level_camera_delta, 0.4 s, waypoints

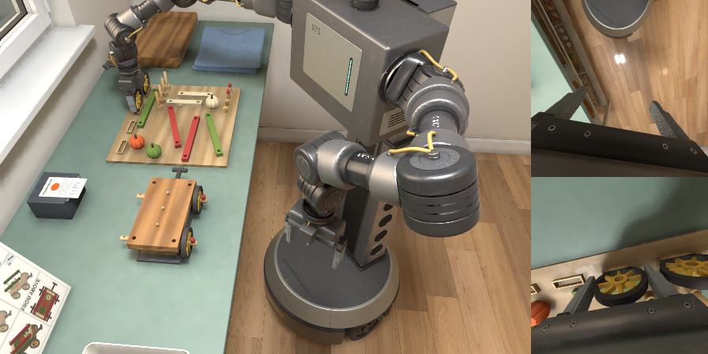R -473 951 1304, 0 100 -1, 7 1 100, 83. L 103 820 566, 0 100 0, 81 0 -59, 110. Base. Camera 1761, 0 72 69, 100 0 0

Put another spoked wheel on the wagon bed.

R502480494500500500490 L500500500 B500500500
